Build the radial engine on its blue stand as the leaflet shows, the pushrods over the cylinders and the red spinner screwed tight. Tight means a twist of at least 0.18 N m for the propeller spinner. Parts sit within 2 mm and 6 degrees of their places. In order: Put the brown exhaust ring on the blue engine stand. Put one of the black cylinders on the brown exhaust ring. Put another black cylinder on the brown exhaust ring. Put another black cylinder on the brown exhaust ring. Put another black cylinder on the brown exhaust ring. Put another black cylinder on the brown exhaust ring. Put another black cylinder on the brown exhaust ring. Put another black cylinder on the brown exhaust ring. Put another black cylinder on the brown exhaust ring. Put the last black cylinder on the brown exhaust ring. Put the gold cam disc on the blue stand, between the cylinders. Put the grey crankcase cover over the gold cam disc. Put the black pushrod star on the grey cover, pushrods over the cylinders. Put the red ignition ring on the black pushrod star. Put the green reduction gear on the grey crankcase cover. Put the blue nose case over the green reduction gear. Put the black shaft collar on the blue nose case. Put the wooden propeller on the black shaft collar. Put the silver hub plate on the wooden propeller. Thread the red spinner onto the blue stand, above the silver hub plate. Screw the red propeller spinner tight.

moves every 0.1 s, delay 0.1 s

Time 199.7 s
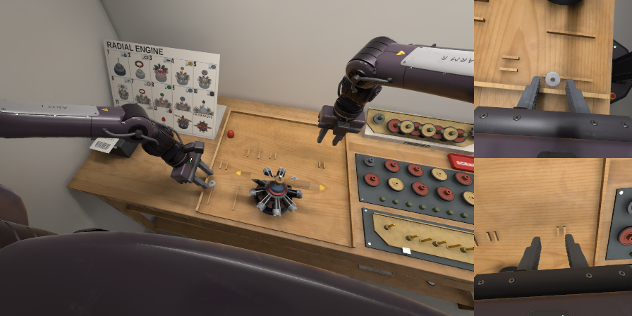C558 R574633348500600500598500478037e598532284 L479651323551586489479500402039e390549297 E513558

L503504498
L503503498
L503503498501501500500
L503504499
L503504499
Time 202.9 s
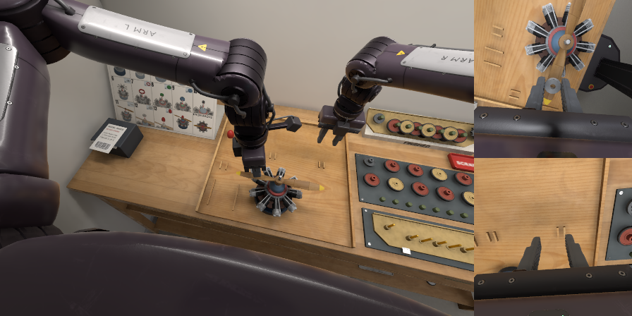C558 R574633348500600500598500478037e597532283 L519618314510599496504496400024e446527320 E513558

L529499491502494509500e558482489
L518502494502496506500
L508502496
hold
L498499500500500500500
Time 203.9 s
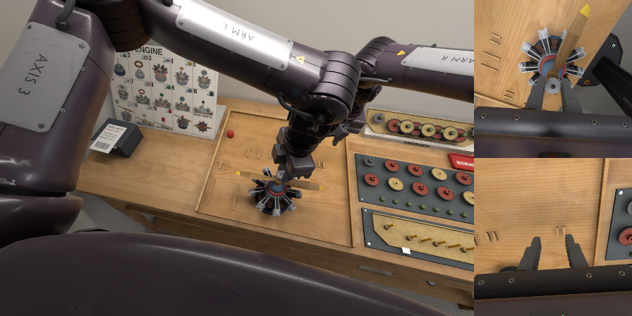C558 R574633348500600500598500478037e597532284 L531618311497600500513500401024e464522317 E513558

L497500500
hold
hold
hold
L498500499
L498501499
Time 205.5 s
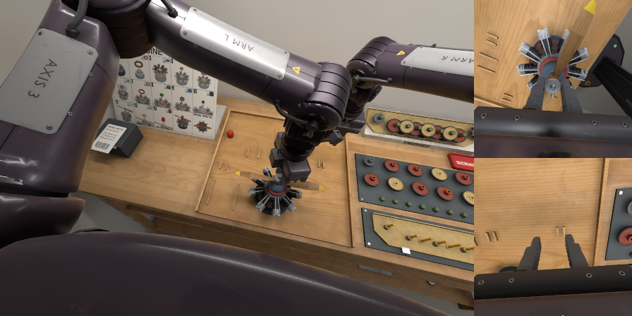C558 R574633348500600500598500478037e597532284 L531623311497600500513500401024e465525318 E513558

hold
L500501500
hold
L499501499
L497501498
hold
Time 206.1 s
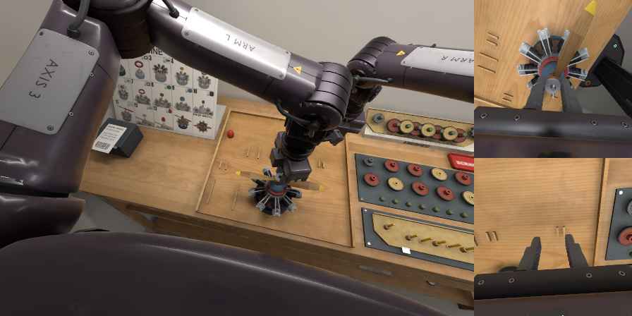C558 R574633348500600500598500478037e597532284 L531623311497600500513500401024e464525318 E513558

L499502499
hold
hold
hold
L500501500
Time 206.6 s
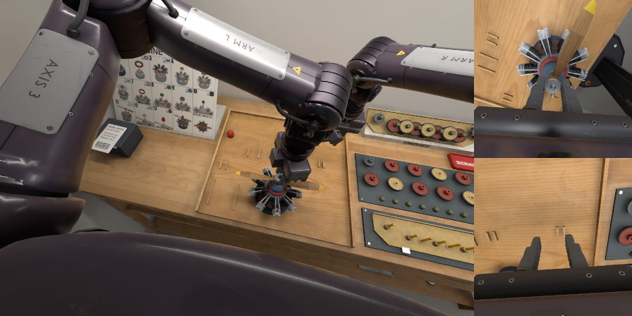C558 R574633349500600500597500478037e597532284 L531623311497600500513500401024e465525318 E513558

L501501500
L500501498
L498501497
L498501499
L499500502
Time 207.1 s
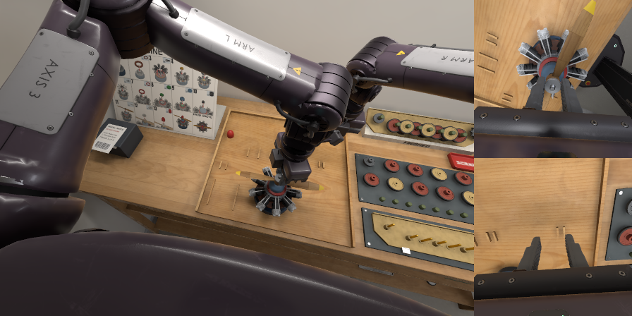C558 R574633348500600500598500478037e597532284 L530623311497600500513500401024e465525318 E513558

L499499501
L499500499
hold
hold
hold
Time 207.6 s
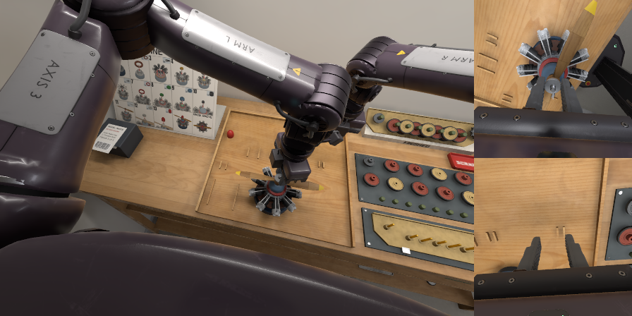C558 R574633348500600500598500478037e597532284 L531623311497600500513500401024e465525318 E513558

hold
hold
L499500499
hold
hold
hold
L499500499500500500511
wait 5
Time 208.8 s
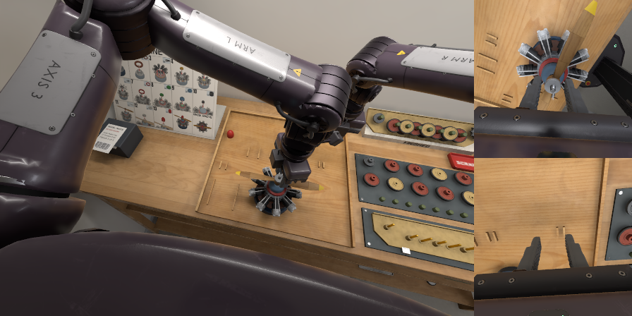C558 R574633348500600500598500478037e597532284 L531624311497600500513500401035e465525318 E513558

L498499499
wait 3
L498492501500498500500
L496485504500494500506
L494485507500490499500
L493488510501487499500e492490498
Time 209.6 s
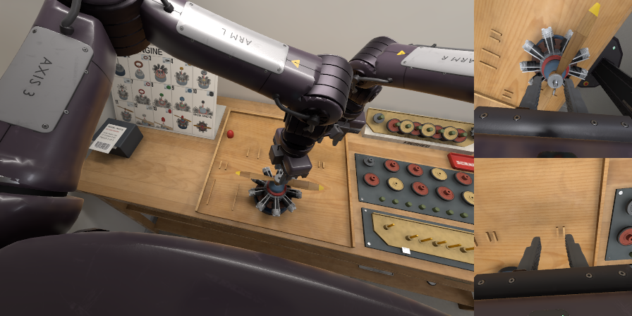C558 R574633348500600500598500478037e597532284 L529619313497600499521500402035e462523318 E513558

L491492512501484500500e495487496
L491495513500482500500e494494499
L491499514500482500500
L490502514501482500500
L490504514501482500500
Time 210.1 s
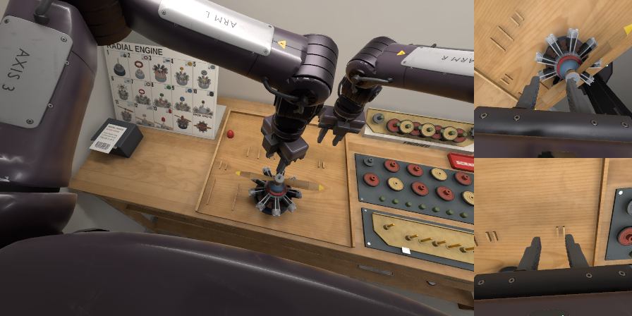C558 R574633348500600500598500478037e597532284 L525617321497600499552501415041e457521318 E513558

L491506513501482500500
L491507513501482500500
L491507513501482500500
L490507513500482500500
L490507514500482500500
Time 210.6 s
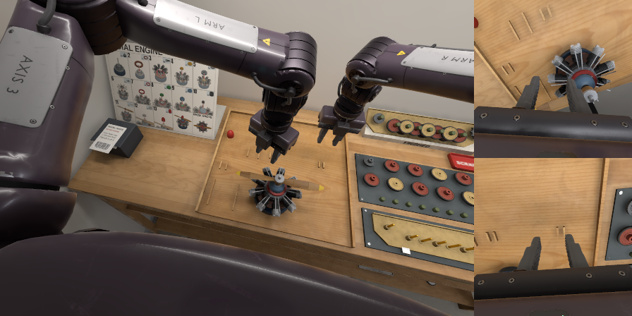C558 R574633348500600500598500478037e597532283 L520621329497600499579502438041e453526320 E513558

L491508514501482500500
L491507514501482499500
L491507513501482499500
L491507513501482500500
L491507513501482500500
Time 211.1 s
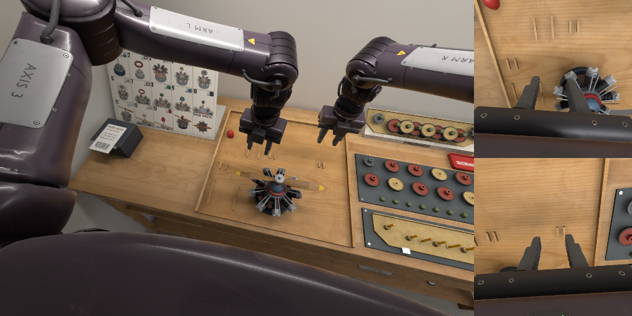C558 R574633348500600500598500478037e597532283 L516626337498600500595502469041e450530321 E513558

L492507513500482500500
L492507514500482500500
L491507514501482500500
L490507513501482500500
L491507513501482499500
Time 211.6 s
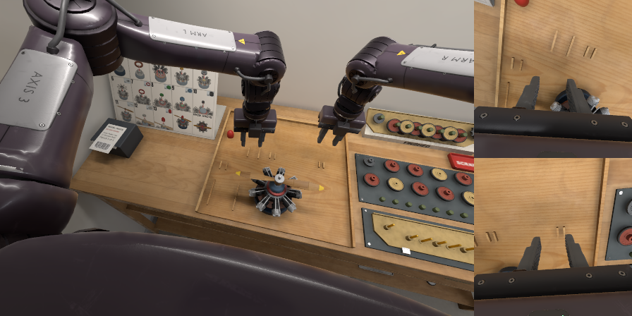C558 R574633348500600500598500478037e597532283 L511630345498600500600502504041e447535322 E513558

L491507513501482499500
L491507513500482500500e501507501
L491507513500482500500e503507501
L492507513500482500500e502508501
L491507514501482500500
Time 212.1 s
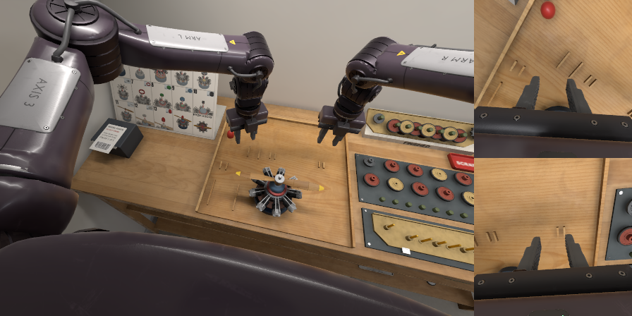C558 R574633348500600500598500478037e597532283 L507635353499600499592501539041e445539323 E513558

L491507513501482500500
L491507513500482499500
L491507513500482499500
L491508513501482500500
L492507514501482500500
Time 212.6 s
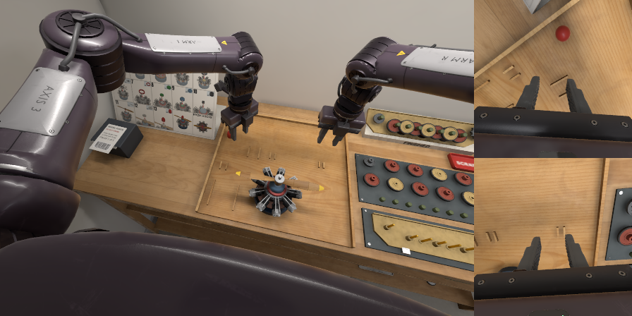C558 R574633348500600500598500478037e597532283 L502639362500600500573500568041e444544323 E513558

L492507513500482500500
L491507513500482500500
L491507513501482500500
L491507513501482500500
L492507512500483500500
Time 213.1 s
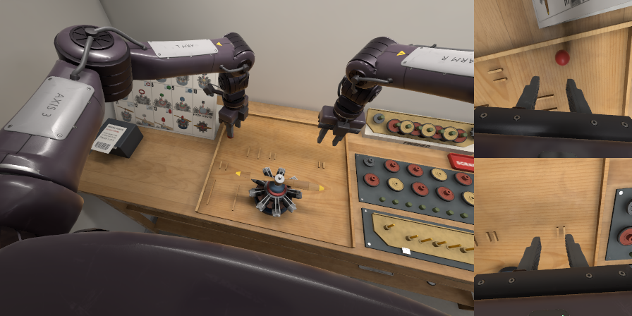C558 R574633348500600500598500478037e597532283 L498644370500600500545500589041e446549323 E513558

L492507511500483500500
L493505510500485500500
L494503508500489499500
L497501503501494499500
L498500500
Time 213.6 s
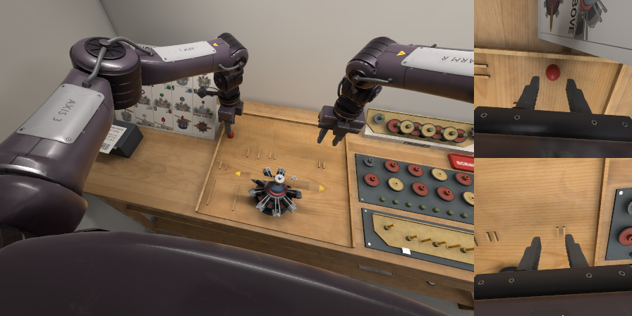C558 R574633348500600500598500478037e597532283 L495647375500600500522500597041e447552323 E513558

hold
hold
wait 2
L500499498
L500499497
hold
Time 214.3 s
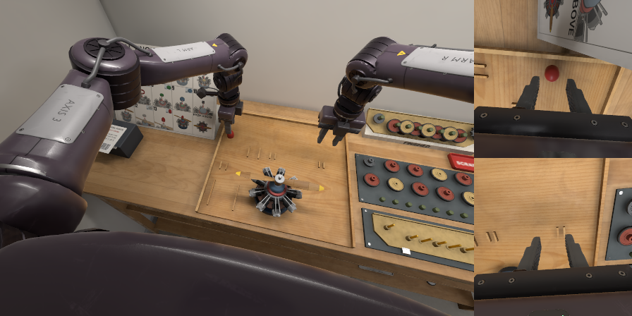C558 R574633348500600500598500478037e597532283 L495647375500600500522500597041e447552323 E513558

hold
hold
L499504498
L499510498
L499516498
L499519498
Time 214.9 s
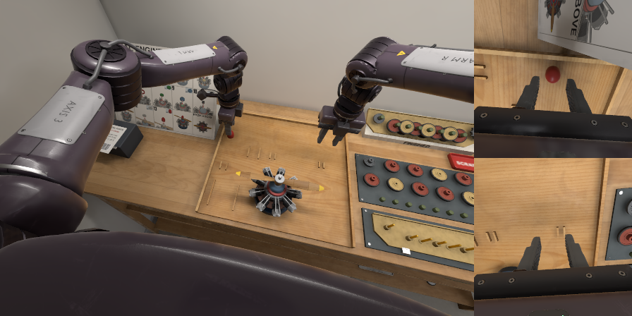C558 R574633348500600500598500478037e597532283 L495649375500600500522500597041e448554323 E513558

L499518498
L499515498
L499508498
hold
hold
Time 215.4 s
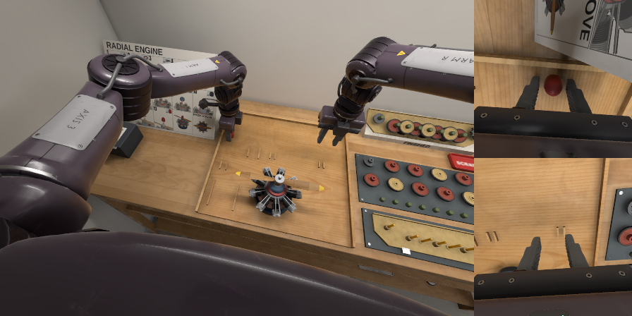C558 R574633348500600500598500478037e597532283 L495658375500600500522500597041e450559322 E513558

L500498499500500500471
hold
hold
hold
hold
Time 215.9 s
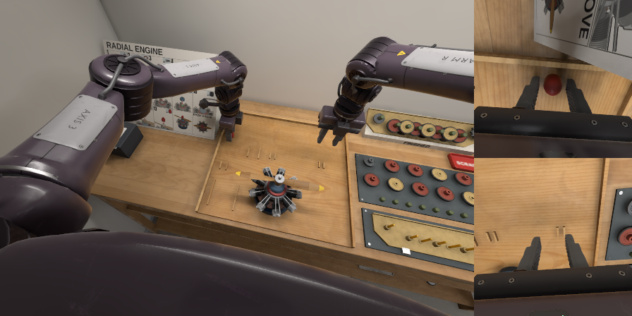C558 R574633348500600500598500478037e597532283 L495658375500600500522500597031e450559322 E513558

hold
hold
hold
L501489493
L505479487e495487503
L510474479
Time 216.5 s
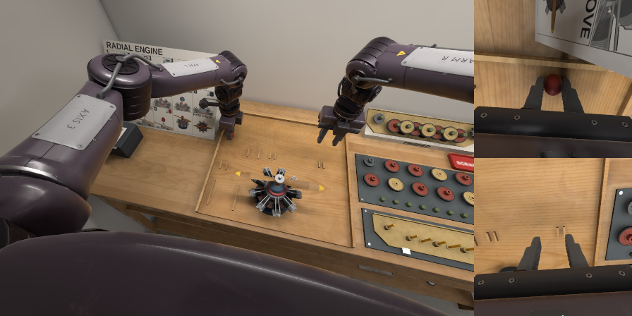C558 R574633348500600500598500478037e597532283 L496655373500600500522500597026e448555322 E513558

L514473471
L519472465e496480501
L521474461e502472501
L521476460e505472500
L521476459e507478499
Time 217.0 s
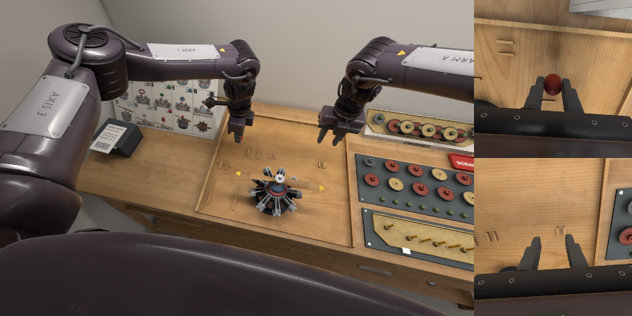C558 R574634348500600500597500478037e597532283 L505641356500600501522499597026e444543323 E513558

L521476459e510479498
L520475460e513478497
L521475460e514479496
L521475461e516479495
L521476460e517481495
